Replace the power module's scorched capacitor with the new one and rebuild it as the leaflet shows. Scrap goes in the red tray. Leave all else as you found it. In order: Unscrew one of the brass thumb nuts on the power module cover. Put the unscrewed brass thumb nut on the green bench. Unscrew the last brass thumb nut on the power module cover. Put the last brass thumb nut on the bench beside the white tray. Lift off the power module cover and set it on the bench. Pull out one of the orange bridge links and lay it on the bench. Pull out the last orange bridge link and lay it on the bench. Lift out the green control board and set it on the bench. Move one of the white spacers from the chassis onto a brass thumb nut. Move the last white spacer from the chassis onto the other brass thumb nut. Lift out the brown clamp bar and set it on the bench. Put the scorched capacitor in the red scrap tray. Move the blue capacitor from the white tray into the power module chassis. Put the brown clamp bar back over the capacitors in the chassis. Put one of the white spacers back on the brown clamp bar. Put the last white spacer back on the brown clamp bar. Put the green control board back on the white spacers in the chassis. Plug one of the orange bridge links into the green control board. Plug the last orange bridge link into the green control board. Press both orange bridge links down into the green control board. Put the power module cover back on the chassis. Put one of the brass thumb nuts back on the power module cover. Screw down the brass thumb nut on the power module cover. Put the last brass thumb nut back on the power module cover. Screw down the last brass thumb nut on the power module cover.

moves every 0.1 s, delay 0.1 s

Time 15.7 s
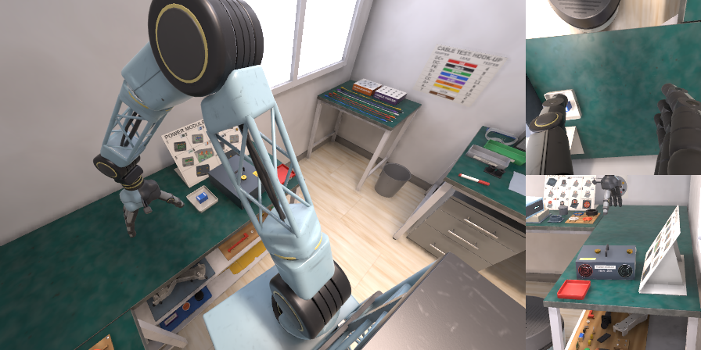C547 R399666354500600500417500444152t500408676i530590678m500590678r470590678e482521329

hold
Ri500503499r500503499
Ri500513494r500513494
Ri500520490r500520490
Ri500528483r500528483
Ri500522485r500522485
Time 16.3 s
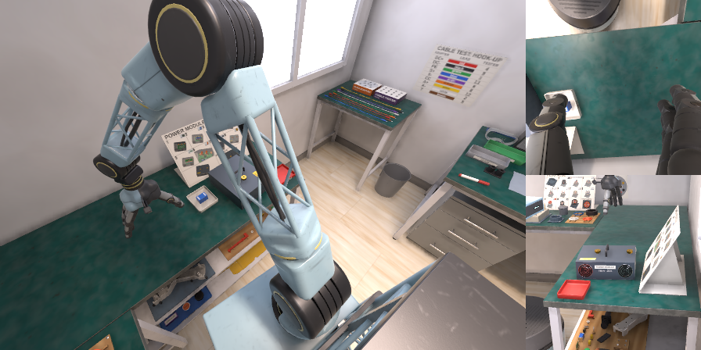C547 R399666354500600500417500444152t500408676i530610669m500590678r470610669e482521329

Ri500512491r500512491
Ri500506494r500506494
hold
hold
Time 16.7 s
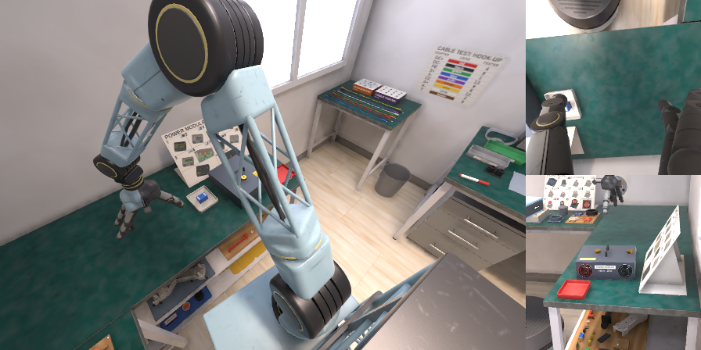C547 R399666354500600500417500444152t500407676i530621660m500590678r470621660e482521329

R505500503t500504500m500497500
R511500509500499500500t500507500m500493500
R520499516500498500500t500510500m500490500
R527500523500498500500t500510500m500490500
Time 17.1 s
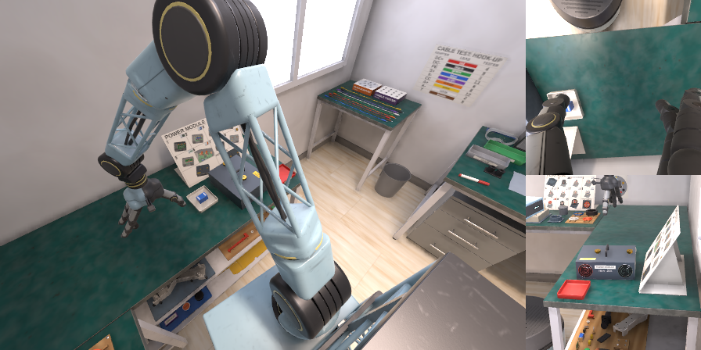C547 R404666358500600500418500443145t500414676i530619662m500583679r470619662e485520329

R533499528500498500500t500510499m500490499
R537498530500497500500t500508499m500490499
R540497531500497500500t500507499m500489499
R541497531500497500500t500506500m500489500
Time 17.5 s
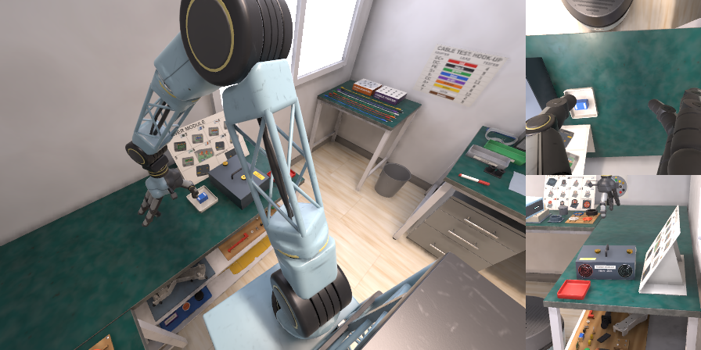C547 R416666368500600500420500440124t500424676i530619662m500571678r470619662e492518331

R540497532500497500500t500507500m500489500
R539498531500497499500t500507500m500489500
R539500530500497499500t500508500m500489500
R540501530500497499500t500509500m500489500
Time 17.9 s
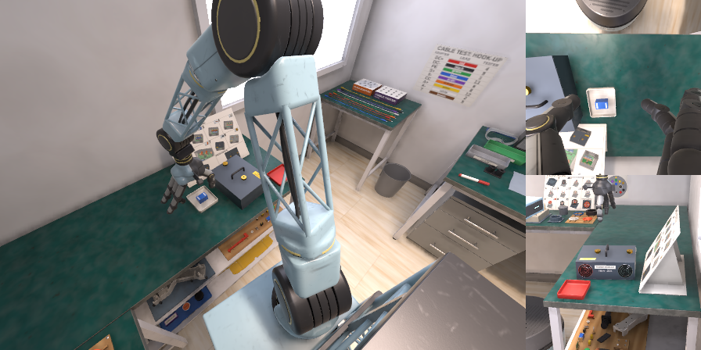C547 R433665382500600500423500436104t500431676i530619662m500558678r470619662e502517333

R540501530500497500500t500509500m500488501
R538501530501497500500t500509500m500488500
R538502530501498499500t500509500m500488500
R539504531500498499500t500509500m500488500
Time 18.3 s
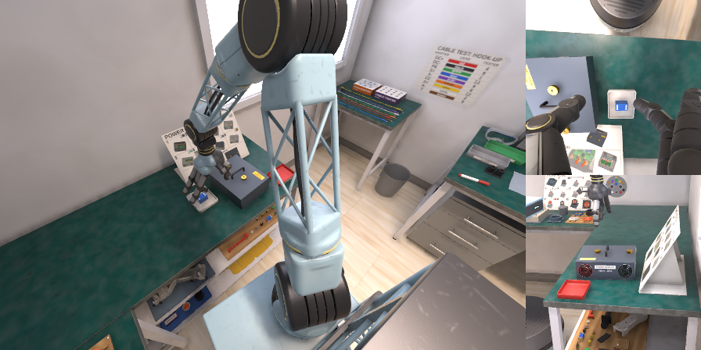C547 R452666397500600500426500433077t500442676i530619662m500542678r470619662e511517337

R539505531500497500500t500509500m500488500
R538504530500497500500t500509500m500495500
R534502526501497500500t500510500m500495500
R529502522501498499500t500512500
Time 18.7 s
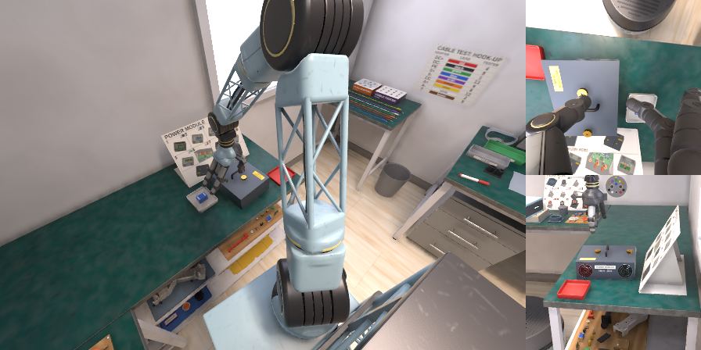C547 R466667408500600499429499430059t500450676i530619662m500533678r470619662e517518341

R524503518t500512500
R519503514500499500500t500512500
R512502509500499500500t500505499i500505496m500491498r500505496
R505500504t500516495i500502498m500474491r500502498
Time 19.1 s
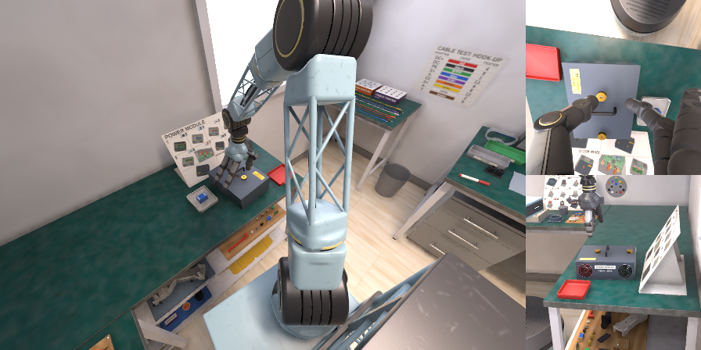C547 R476669415500600499431499428042t500464676i530620662m500529678r470620662e522520345

Rt500502500i500505495m500502500r500505495
Rt500501501i500505496r500505496
Ri500505496r500505496
Ri500505496r500505496
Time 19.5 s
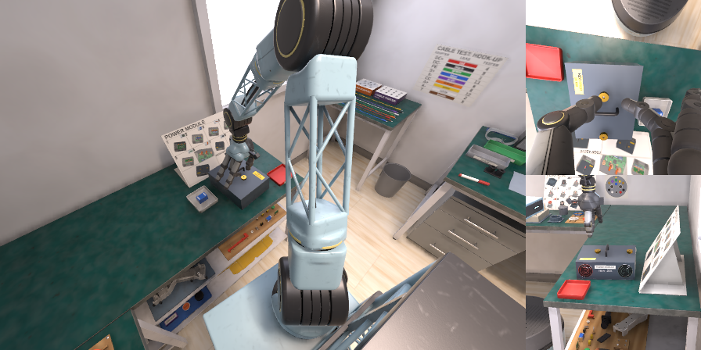C547 R476668416500600500431500428038t500467676i530623659m500529677r470623659e522520345

Rm500502501
hold
hold
R500509501
R500518502
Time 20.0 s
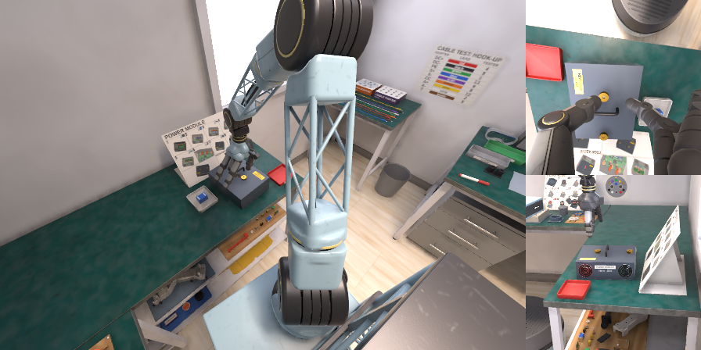C547 R476669416500600500431500428040t500467676i530624657m500531678r470625657e521521346

R500526502500499500500
R500528502
R500527501
R500524501
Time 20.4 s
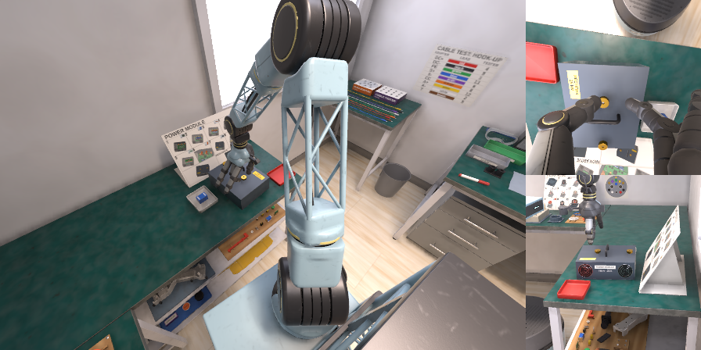C547 R476678417500600499431500427040t500467676i530625657m500531678r470625657e520524352

R500521500
R499517500
R495510502
R491503506
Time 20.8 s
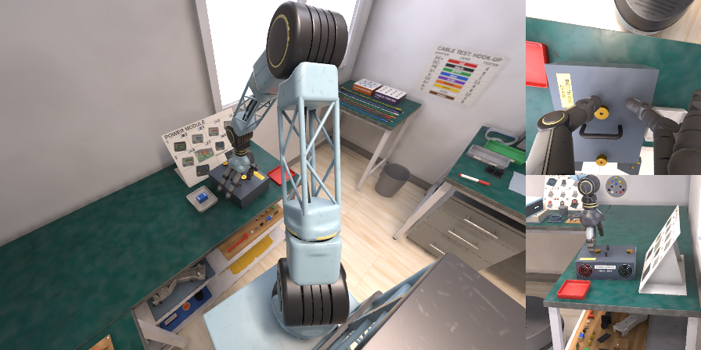C547 R476688417500600500431500427040t500467676i530625657m500531678r470625657e518529358

R491500513
R489500519
R482501516
R478501507t500505499
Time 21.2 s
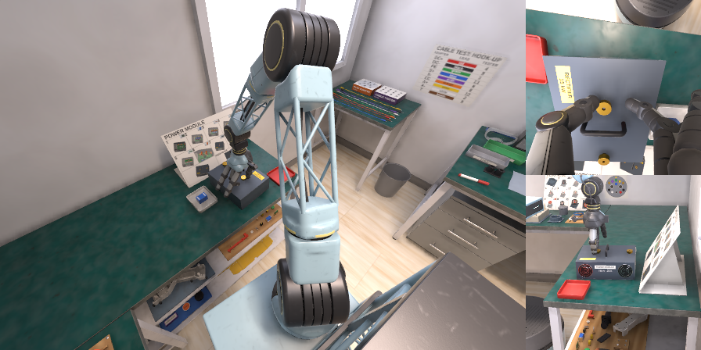C547 R472688423500600500431500428045t500463677i530625657m500531678r470625657e516532361

R482501504t500507499
R492501508t500510498
R511501520t500510498
R527501529t500506498i500499501m500493498r500499501
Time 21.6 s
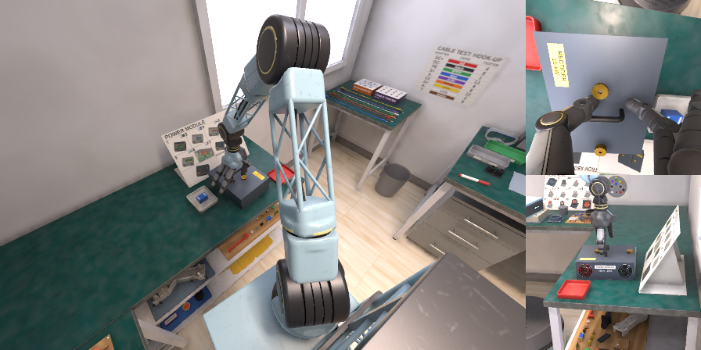C547 R468688426500600500431500427041t500467676i530625657m500531678r470625657e515534364

R527501521t500499500i500500499m500499500r500500499
R516500504i500500499m500501500r500500499
R508500491i500501499r500501499
R510501485t500498501
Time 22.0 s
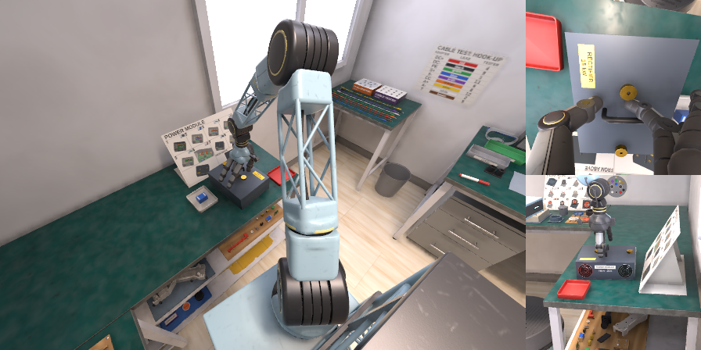C547 R476688433500600500431500427039t500469675i530624657m500531678r470624657e520535365

R516500486
R520500490m500494499
R518500492m500489498
R510501489m500486498
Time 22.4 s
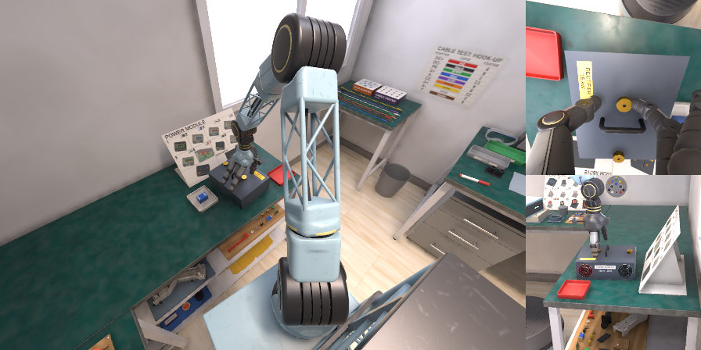C547 R481688428499600500431500428050t500467676i530625657m500541679r470625657e523532362

R490501476m500485498
R473500466m500489499
R473500477m500499500
R484500497m500504501
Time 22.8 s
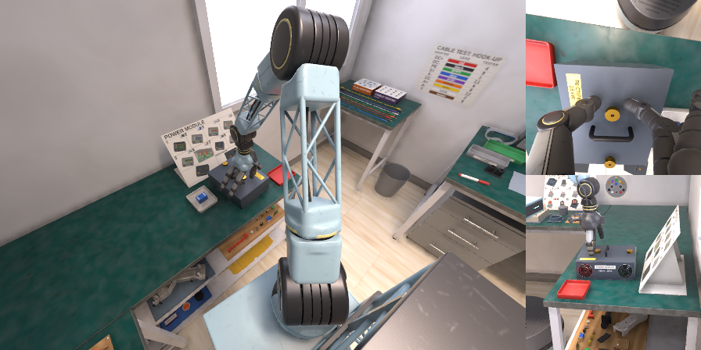C547 R476688418500600500431500427035t500467676i530625657m500526677r470625657e518529358

R492500513
R490500520t500502499
R482500517t500504499
R477500510t500507499
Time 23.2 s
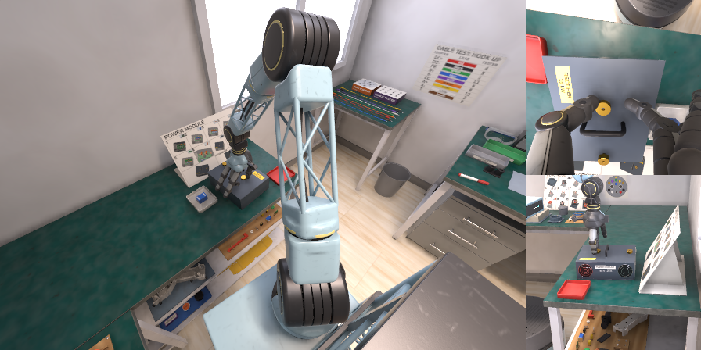C547 R472688423500600500431500428044t500462677i530625657m500530678r470625657e516532361

R481500506t500509499
R493500508t500510498
R514499521t500509498
R529500531t500503499
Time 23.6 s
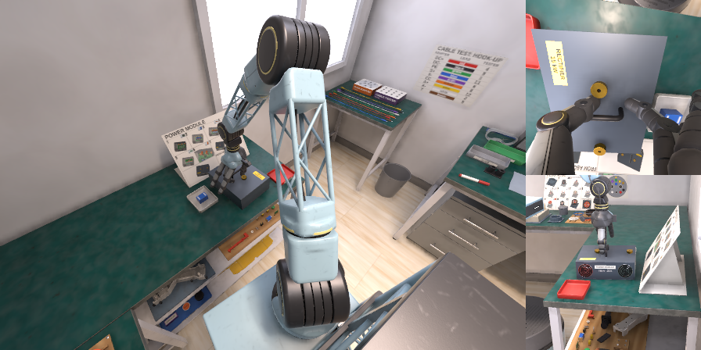C547 R467688426500600500431500427040t500467676i530625657m500530678r470625657e514534363

R527500522t500499500
R516500503t500497501
R507499488
R507500481
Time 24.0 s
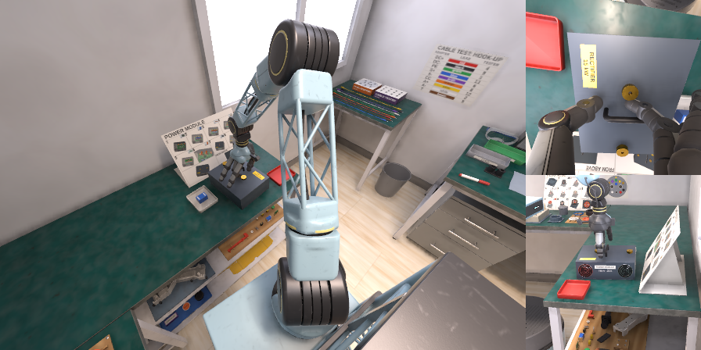C547 R476688434500600500431499427038t500469675i530625657m500531678r470625657e520536366

R515501483
R521501490m500494499
R518501493m500490498
R509501490m500487497
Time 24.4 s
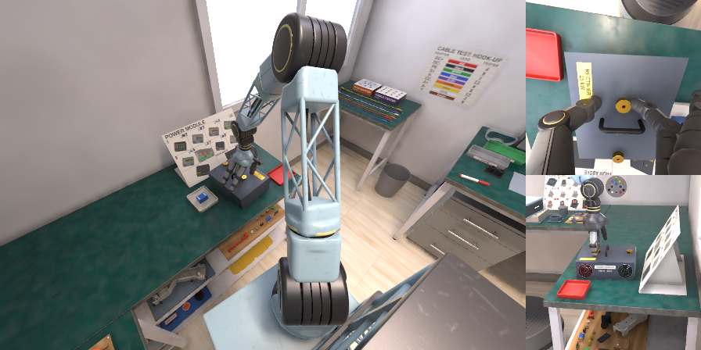C547 R482688428500600500431500428049t500468676i530625657m500540680r470625657e523532362

R489500480m500486497
R473499472
R474499480m500501501
R484500496m500504501
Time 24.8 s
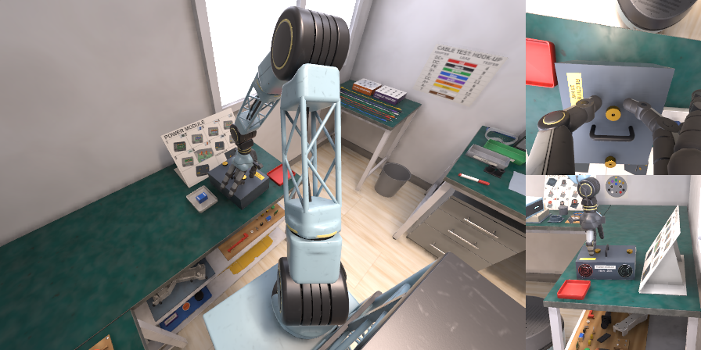C547 R476688419500600500431500427035t500468676i530625657m500526677r470625657e518529359

R491501511m500504501
R490500519
R483501516t500504499
R479501509t500506498
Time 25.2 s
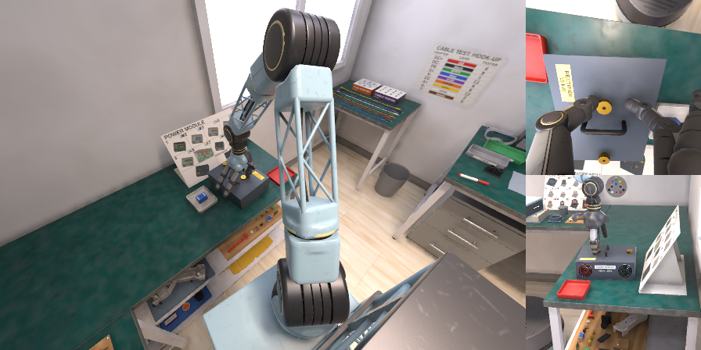C547 R472688423500600500431500428044t500463677i530625657m500530678r470625657e516532362

R483501505t500507498
R494501508t500508498
R514499521t500508499
R528498531t500503500
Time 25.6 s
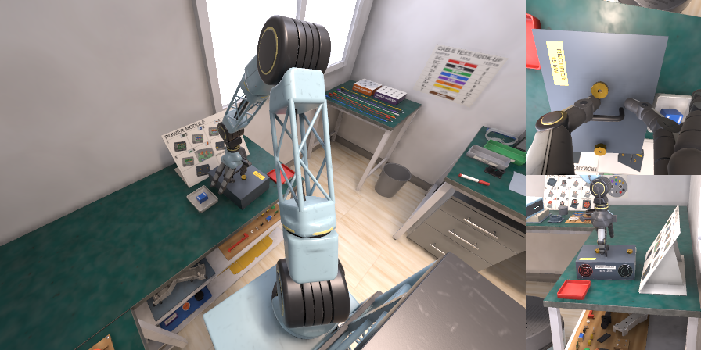C547 R468688427500600500431500427038t500468675i530625657m500530678r470625657e516535365

R526499522t500499500
R515500503t500497501
R507500488
R507500482
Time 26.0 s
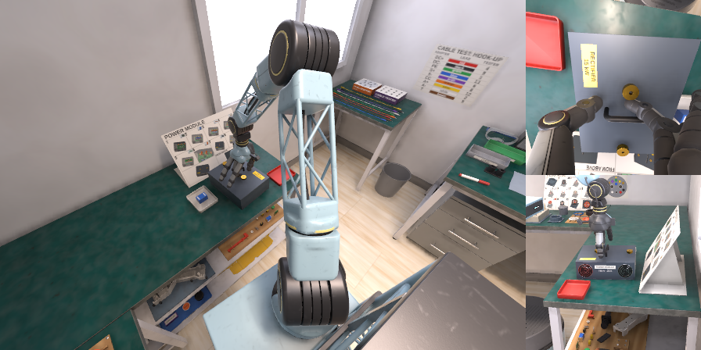C547 R476688433500600500431500427038t500469676i530625657m500530678r470625657e520535365

R515500483m500499500
R521500489m500494499
R519500493m500490499
R510500491m500486498
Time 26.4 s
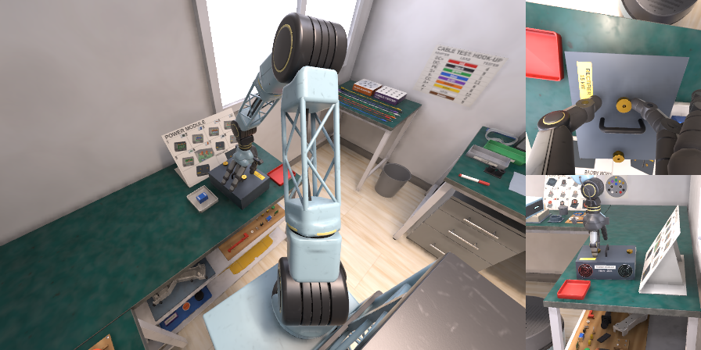C547 R482688428500600500431500428049t500468676i530625657m500541679r470625657e523532362

R490501480m500485498
R473501471m500489498
R473501479m500499500
R483501496m500504501
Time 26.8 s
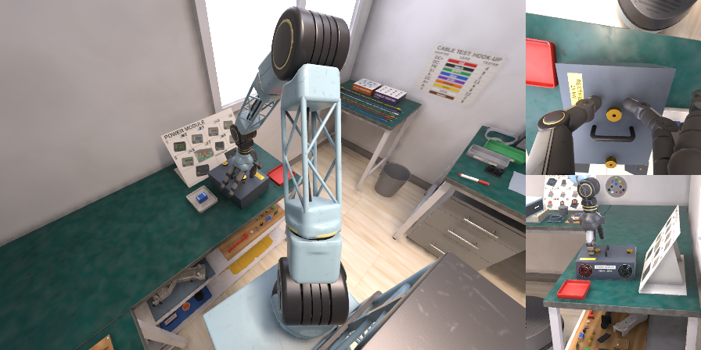C547 R476688419500600500431500427034t500468676i530625657m500525677r470625657e518530359

R491501511m500505501
R489501517
R483501514t500504499m500502500
R479501508t500506499
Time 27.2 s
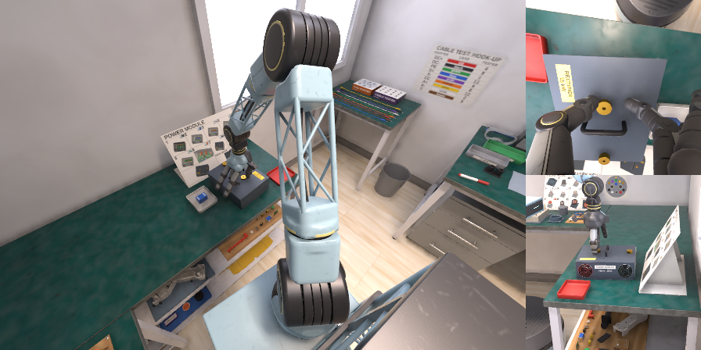C547 R472688423500600500431500428044t500462677i530625657m500530678r470625657e516532362

R484501508t500508499
R495501510t500510498
R502501509t500509498
Rt500503499
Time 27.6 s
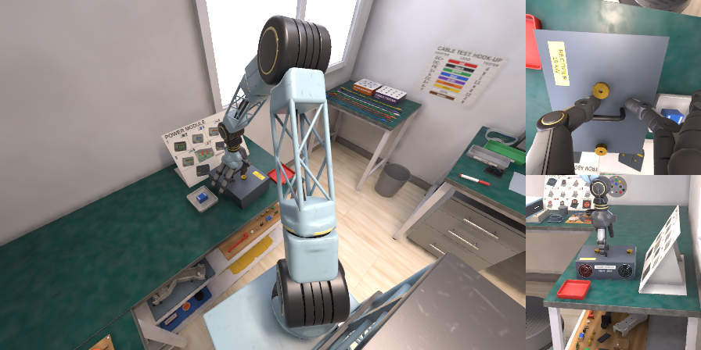C547 R468688427500600500431500427039t500468676i530625657m500531678r470625657e515534364

Rt500499500
Rt500497501
R502500503
R512500515
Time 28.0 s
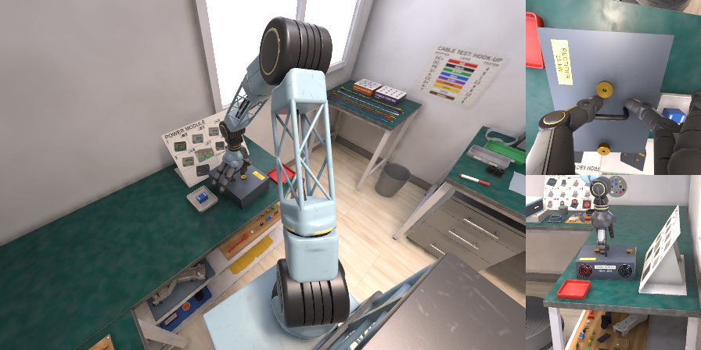C547 R468688427500600500431500427038t500469675i530625657m500531678r470625657e515534364

R523500524
R522500517t500499500
R514500501
R507500488
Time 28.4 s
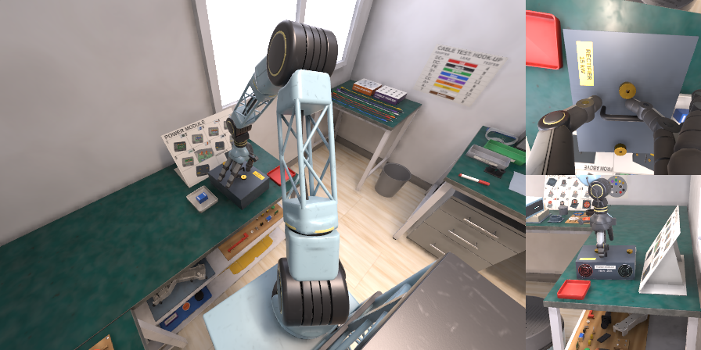C547 R475688434500600500431499427040t500468676i530625657m500531678r470625657e520536366

R507500483
R515501484
R520502489m500494499
R518502492m500490498
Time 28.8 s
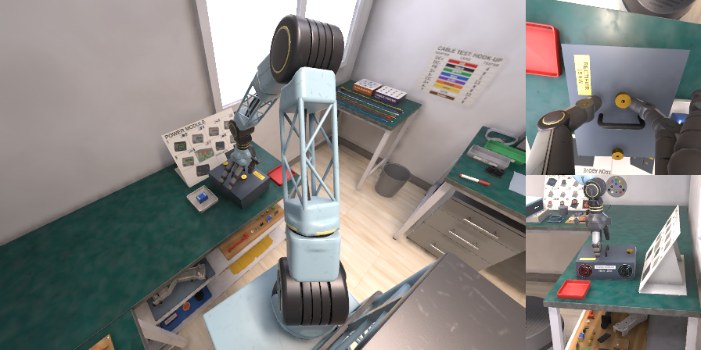C547 R479688428500600500431500428048t500468676i530625657m500539679r470625657e522533363

R511502491m500487498
R492502480m500486498
R475501471m500490498
R473501478m500499500
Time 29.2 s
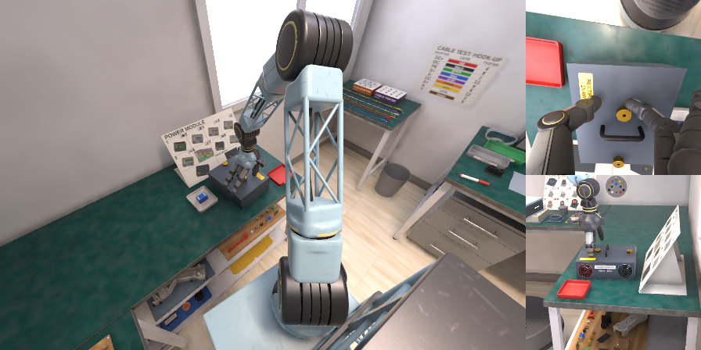C547 R481689424500600500431500428038t500467676i530625657m500529678r470625657e522531361

R482501496m500504501
R491500511
R490499518t500502500
R484499515m500502500
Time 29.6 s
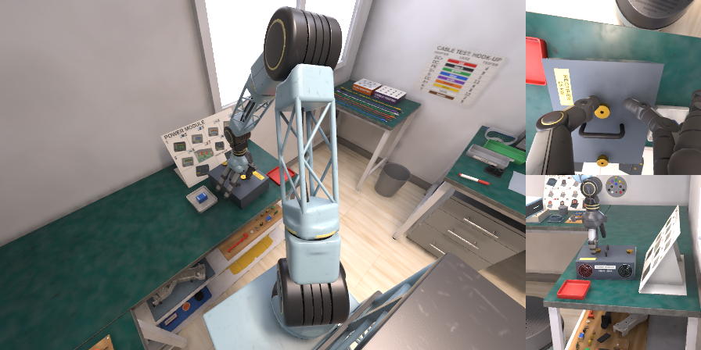C547 R474688421501600500431500428042t500463676i530625657m500529678r470625657e517531361

R479499508t500506499
R482500505t500507499
R492500507t500508498
R512498519t500508498
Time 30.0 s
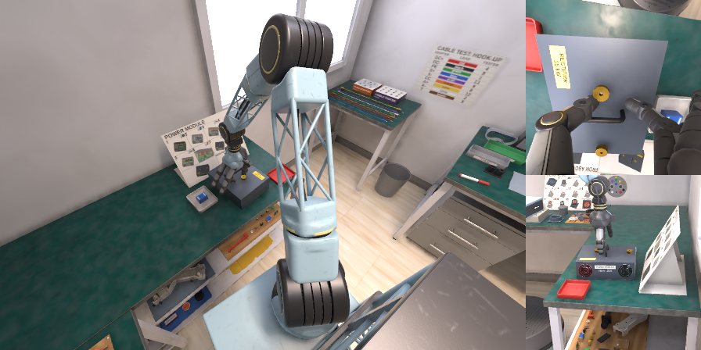C547 R467688425500600500431500427042t500465676i530625657m500531678r470625657e515534363

R527497527t500503499
R525498519t500499500
R515500503t500497501
R507501490
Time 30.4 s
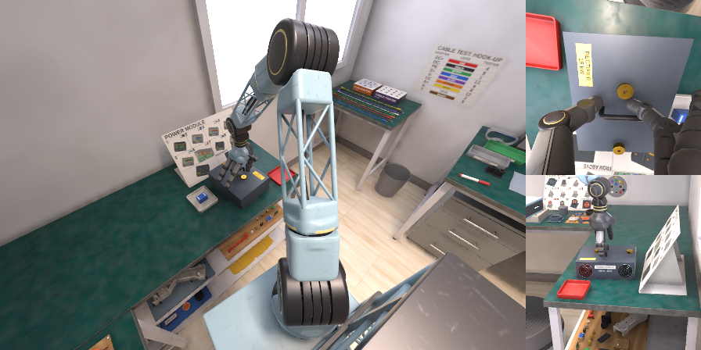C547 R475688433500600500431499427039t500469675i530625657m500532678r470625657e520535365

R508502484
R514501487m500495499
R519500493m500492499
R517501494m500489499
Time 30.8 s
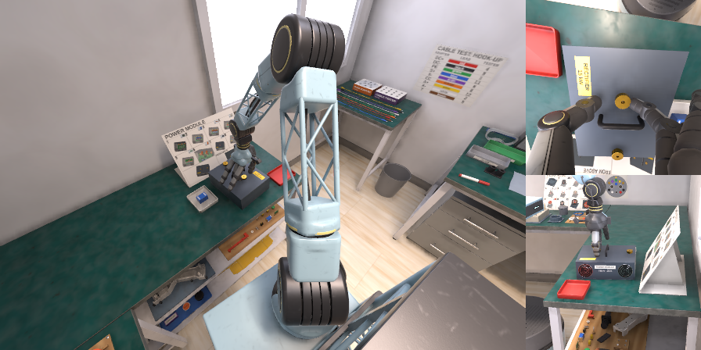C547 R478688429500600500431500428047t500468676i530625657m500538679r470625657e521533364

R509501490m500485498
R490501477m500484497
R474501467m500489498
R474500478m500500499
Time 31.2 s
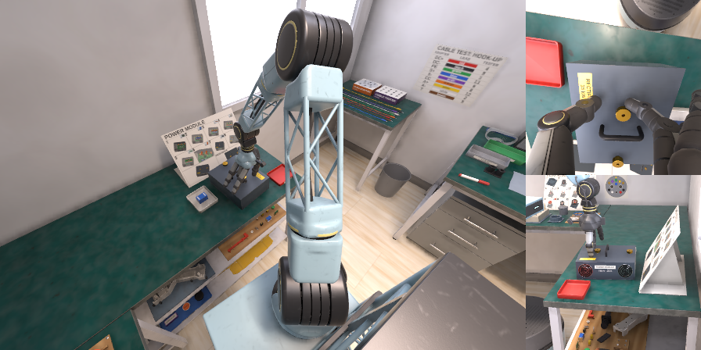C547 R479689421500600500431500427035t500467676i530625657m500526677r470625657e520530359

R483500497m500505501
R492500513m500506501
R490499519t500502499
R483500515t500504499
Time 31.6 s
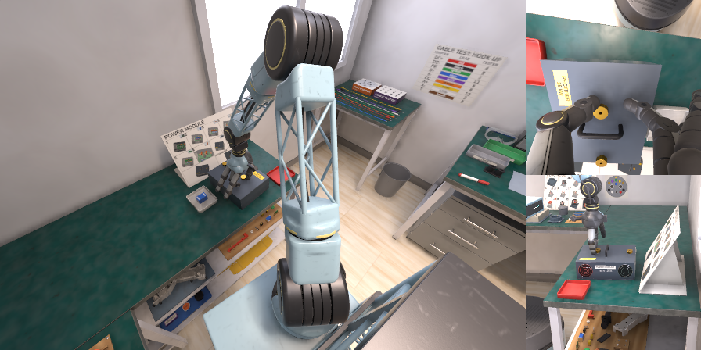C547 R474688420500600500431500428043t500463677i530625657m500529678r470625657e517531361

R478500508t500507498
R482500505t500510498
R492501508t500512498
R512501521t500512498
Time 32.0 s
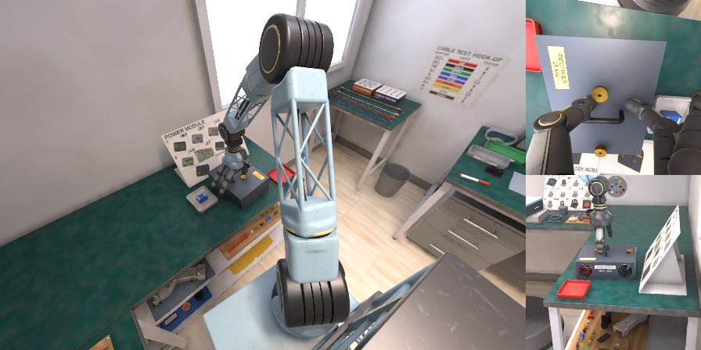C547 R467688425500600500431500427043t500463676i530625657m500530678r470625657e515534363

R528501531
R526501521t500499500
R515501503t500496501
R506499489t500495501
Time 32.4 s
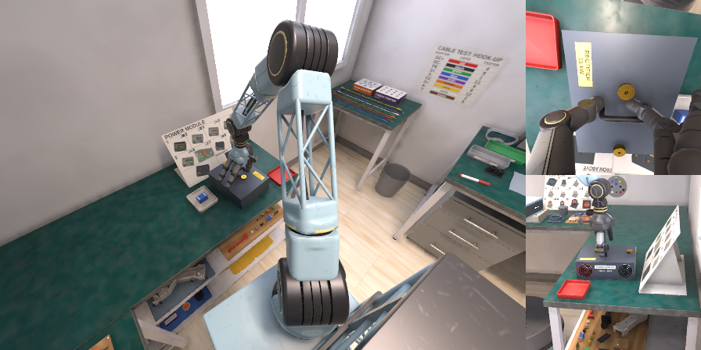C547 R475689433500600499431499427035t500472675i530625657m500530678r470625657e520536366

R507500483t500495501
R514500485t500498501
R519500490
R517501493m500492499
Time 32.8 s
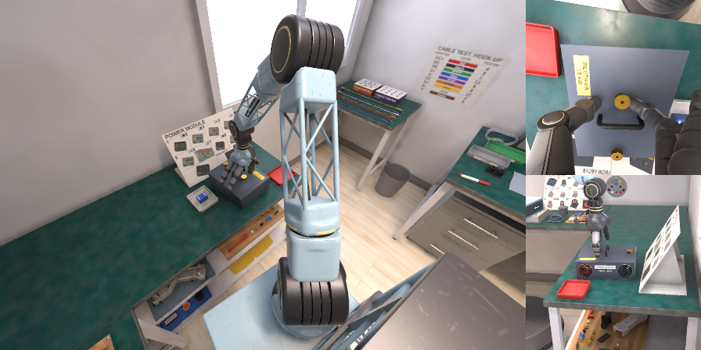C547 R479688428500600500431500428048t500467676i530625657m500538679r470625657e522533363

R510501491m500488499
R491502479m500487498
R474502469m500490499
R473501478m500496499
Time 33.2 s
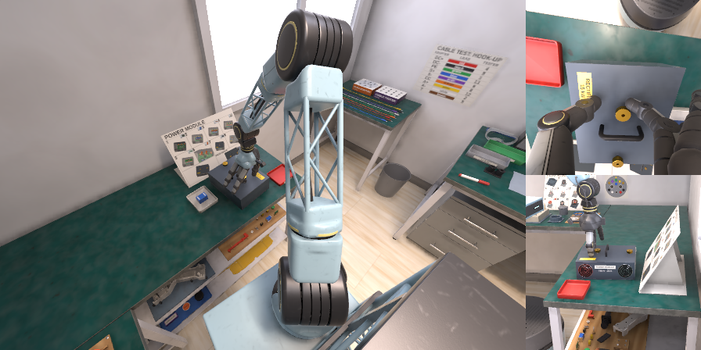C547 R481689423499600500431499428038t500467676i530625657m500528678r470625657e522531361

R483501496m500501500
R491501512t500502499m500504500
R490502520m500505501
R482502517t500505499m500504501
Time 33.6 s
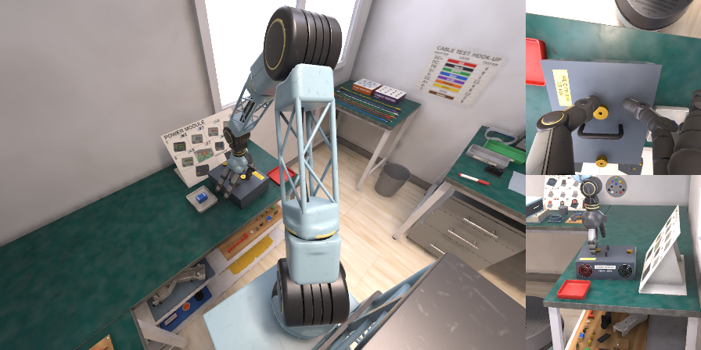C547 R473688421501600500431501428041t500463677i530625657m500527677r470625657e517532361

R478501509
R482501505t500508498
R492500507t500510498
R510500519t500509498
